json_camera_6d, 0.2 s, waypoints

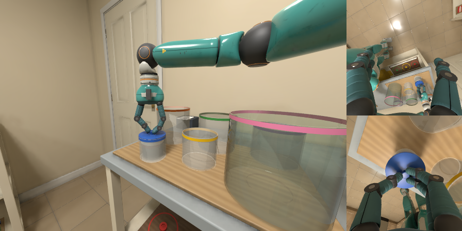R -75 47 397, 1 99 16, 100 -2 8, 5, tips 0 -11 143, 12 11 145, -12 11 145. L -380 -181 -51, 0 98 18, -51 -16 85, 126, tips 0 75 145, 12 -74 147, -12 -74 147. Base. Head -35 10. Camera 1085, 0 -98 -18
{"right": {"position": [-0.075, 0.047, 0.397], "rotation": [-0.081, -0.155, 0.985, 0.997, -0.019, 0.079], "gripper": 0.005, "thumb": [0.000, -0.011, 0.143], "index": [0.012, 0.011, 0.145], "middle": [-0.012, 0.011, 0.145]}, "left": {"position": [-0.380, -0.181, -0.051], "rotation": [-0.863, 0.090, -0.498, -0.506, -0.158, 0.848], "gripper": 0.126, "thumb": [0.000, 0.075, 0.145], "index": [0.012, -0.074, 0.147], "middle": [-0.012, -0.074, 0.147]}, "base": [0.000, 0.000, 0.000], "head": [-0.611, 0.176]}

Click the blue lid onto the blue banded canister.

{"right": {"position": [-0.075, 0.048, 0.397], "rotation": [-0.080, -0.154, 0.985, 0.997, -0.020, 0.078], "gripper": 0.000, "thumb": [0.000, -0.010, 0.142], "index": [0.012, 0.010, 0.145], "middle": [-0.012, 0.010, 0.145]}, "left": {"position": [-0.380, -0.180, -0.050], "rotation": [-0.863, 0.090, -0.498, -0.506, -0.156, 0.848], "gripper": 0.126, "thumb": [0.000, 0.075, 0.145], "index": [0.012, -0.074, 0.147], "middle": [-0.012, -0.074, 0.147]}, "base": [0.000, 0.000, 0.000], "head": [-0.611, 0.176]}
